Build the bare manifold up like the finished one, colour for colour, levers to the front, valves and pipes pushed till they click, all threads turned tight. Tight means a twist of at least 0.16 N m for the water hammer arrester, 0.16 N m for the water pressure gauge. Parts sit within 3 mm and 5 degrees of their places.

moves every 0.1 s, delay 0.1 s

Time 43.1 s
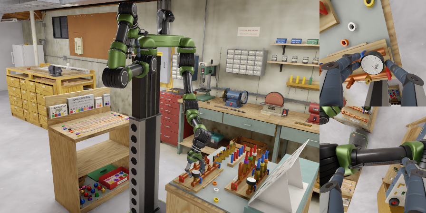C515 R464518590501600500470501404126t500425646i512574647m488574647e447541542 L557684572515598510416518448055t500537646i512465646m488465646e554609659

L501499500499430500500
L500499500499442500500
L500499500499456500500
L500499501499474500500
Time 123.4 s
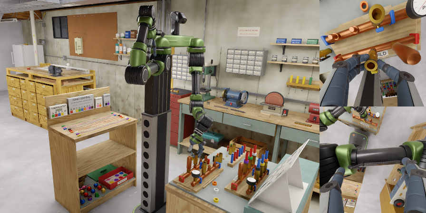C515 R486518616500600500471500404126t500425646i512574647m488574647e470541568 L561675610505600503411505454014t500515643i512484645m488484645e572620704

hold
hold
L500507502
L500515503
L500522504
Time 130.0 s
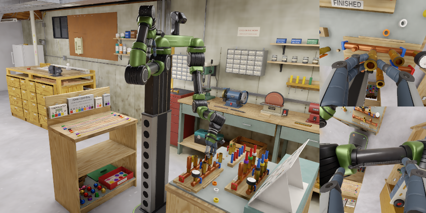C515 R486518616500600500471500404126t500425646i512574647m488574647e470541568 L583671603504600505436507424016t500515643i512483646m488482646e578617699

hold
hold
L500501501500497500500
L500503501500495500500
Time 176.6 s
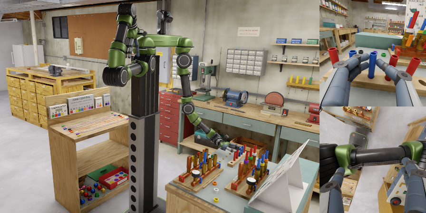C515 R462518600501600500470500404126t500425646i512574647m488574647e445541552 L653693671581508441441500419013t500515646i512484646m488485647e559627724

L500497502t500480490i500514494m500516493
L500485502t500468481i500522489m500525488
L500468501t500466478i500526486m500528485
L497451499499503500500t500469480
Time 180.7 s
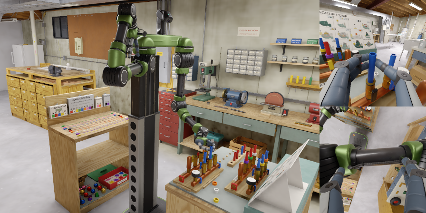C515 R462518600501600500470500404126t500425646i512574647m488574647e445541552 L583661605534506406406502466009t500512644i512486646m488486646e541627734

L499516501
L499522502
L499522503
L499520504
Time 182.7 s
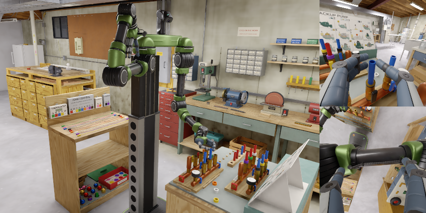C515 R461518600501600500470500404126t500425646i512574647m488574647e445541552 L583658605536507407407502464018t500516644i512481647m488482647e541627735

L527465532500490500500m500498500
L536482541500489500500
L542499547499489500500
L544509548499489500500t500501501
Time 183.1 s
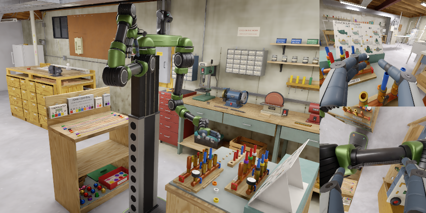C515 R461518600501600500470500404126t500425646i512574647m488574647e445541552 L594647616547507412412501453025t500521645i512479647m488479647e535626742

L544513548499489500500
L544515548500488500500
L544514548500488500500
L544514549500488500500
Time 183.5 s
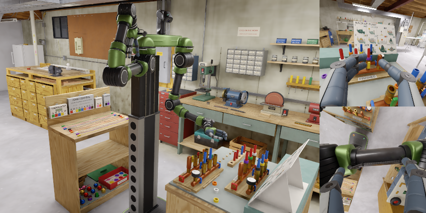C515 R462518600501600500470501404126t500425646i512574647m488574647e445541552 L610652631557507418418501442026t500522646i512479647m488479647e529625741

L544514549500489500500
L544514548500489501500
L544515548500489501500
L544514547500488501500
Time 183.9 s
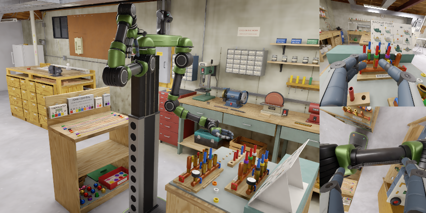C515 R461518600501600500470501404126t500425646i512574647m488574647e445541552 L626657648567507426426500433026t500522646i512479647m488479647e527625735

L544514548500488500500
L544514548500488500500
L544516548500489500500
L543519547500489500500
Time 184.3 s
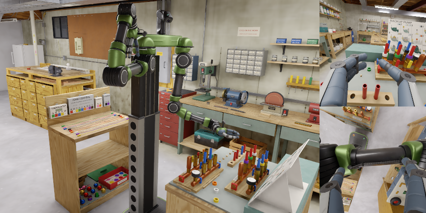C515 R462518600501600500470500404126t500425646i512574647m488574647e445541552 L643662663577507436436500423026t500522646i512479647m488479647e531627729

L539527543500489501500
L534537537500488501500
L523549526501490501500
L513556516501491501500
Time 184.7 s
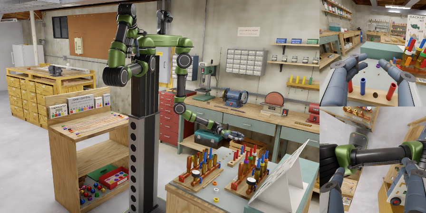C515 R462518600501600500470501404126t500425646i512574647m488574647e445541552 L657672677584507447446500416026t500522646i512479647m488479647e542628726

L505554508
L501545503
L500530502500499500500
L500516501
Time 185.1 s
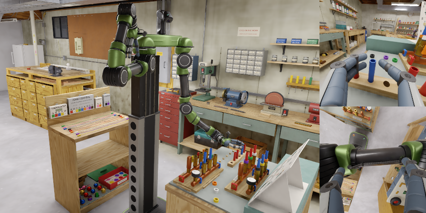C515 R462518600501600500470501404126t500425646i512574647m488574647e445541552 L659690680587508452452500412026t500522646i512479647m488479647e554627725

L500506501
hold
L499500501
hold
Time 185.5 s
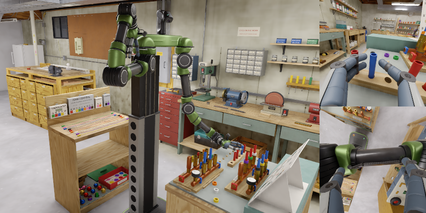C515 R462518600501600500470500404126t500425646i512574647m488574647e445541552 L659693680587508452452500412026t500522646i512479647m488479647e559627725

hold
L501501500t500495500i500505500m500505500
L502502500t500494500m500506500
L502502500i500505500m500506500
Lt500494500i500505500m500506500
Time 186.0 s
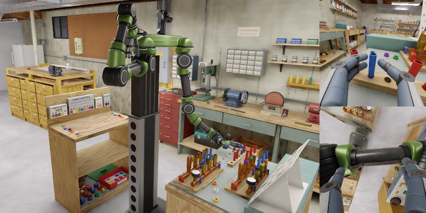C515 R462518600501600500470500404126t500425646i512574647m488574647e445541552 L660693680587508452452500412020t500519646i512482647m488482647e559627725

Lt500494500i500505500m500506500
Lt500497500i500505500m500507500
Lt500493497i500505498m500507497
L500497501t500480489i500515493m500517492
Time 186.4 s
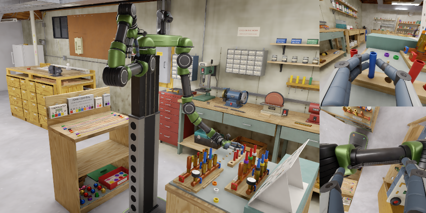C515 R462518600500600500470500404126t500425646i512574647m488574647e445541552 L660693679587508452452500412012t500515647i512485647m488486648e560627725

L500484501t500468480i500524487m500525486
L499469500500502500500t500466478i500527486m500528484
L495452497500506500500i500528485m500529484
L489442493500510500500t500469481
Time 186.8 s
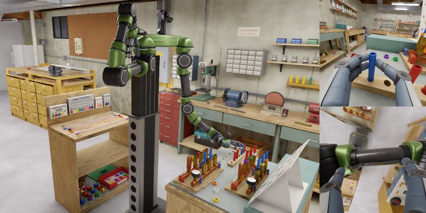C515 R462518600500600500470500404126t500425646i512574647m488574647e445541552 L660689679587508452451500413009t500512644i512486647m488486647e555627725

L479444483499512500500
L470452472499513500500
L461466462499514500500
L457477457500514499500
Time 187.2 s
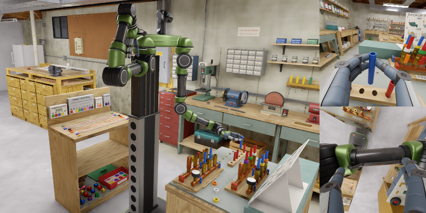C515 R461518600500600500470500404126t500425646i512574647m488574647e445541552 L654671674580509441441500419008t500512644i512486647m488486647e542628726

L454485455500514499500
L453487454499514499500
L452487455499515500500
L452488455499515500500
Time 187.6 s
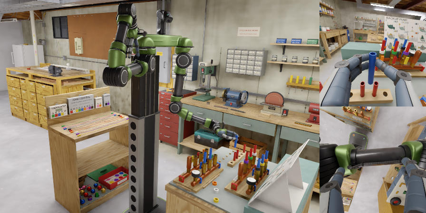C515 R462518600500600500470501404126t500425646i512574647m488574647e445541552 L637664658570509429428500430008t500512644i512486647m488486647e533627729

L453488455500515500500
L453488454500514500500
L453488454500514500500
L453488454499514500500
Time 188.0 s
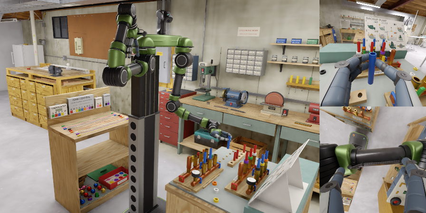C515 R461518600501600500470500404126t500425646i512574647m488574647e445541552 L620659642556509418418500443008t500512644i512486647m488486647e530626733

L454488454499515500500
L455489455499514500500
L462495463500513500500
L472503472500510500500
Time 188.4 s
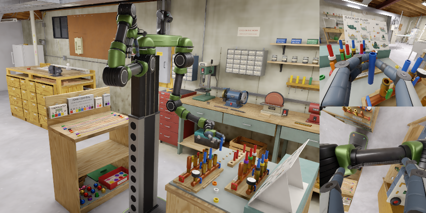C515 R461518600500600500470500404126t500425646i512574647m488574647e445541552 L602655626542509410409499458008t500512644i512486647m488486647e532626737

L484507485t500470482m500530483
L493506494
hold
hold
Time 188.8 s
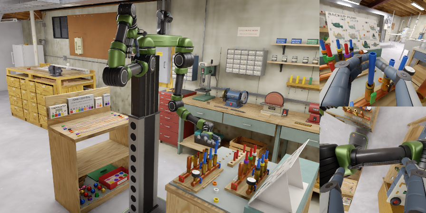C515 R462518600500600500470501404126t500425646i512574647m488574647e445541552 L594657618534509406406499466008t500512644i512486647m488487647e535626737

hold
L499502501499501498500
L499504501499500497500
L499505501499500497500
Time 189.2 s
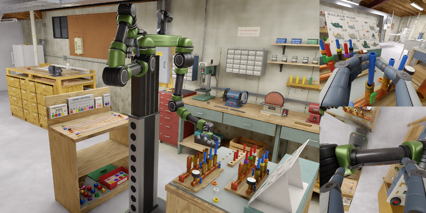C515 R461518600501600500470500404126t500425646i512574647m488574647e445541552 L594658618534508406406500466008t500512644i512486647m488487647e535626736

L500505501
L500507502
L500510502
hold
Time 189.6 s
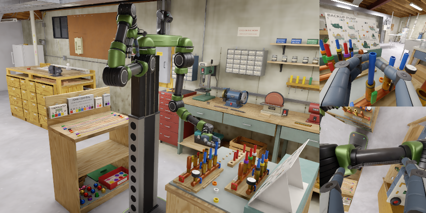C515 R462518600501600500470501404126t500425646i512574647m488574647e445541552 L594660618534507406406502466008t500512644i512486647m488487647e536627736

hold
hold
hold
L499509501
L499517502t500471483i500529484
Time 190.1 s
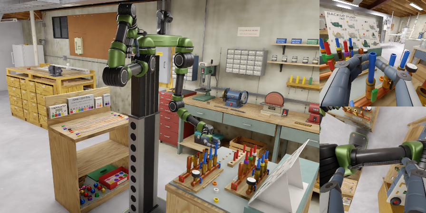C515 R461518600501600500470500404126t500425646i512574647m488574647e445541552 L594661618534507406406502466008t500512644i512486647m488487647e536627735

L499523502
L500522503
L499521504
L498519504t500468480i500527486m500528485
